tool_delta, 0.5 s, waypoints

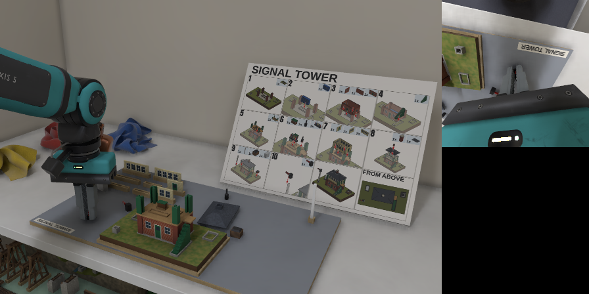R -251 424 729, 0 100 0, -100 0 6, 7. Camera 450, 1 36 93, 100 -2 0

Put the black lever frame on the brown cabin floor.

R507481438500500485493
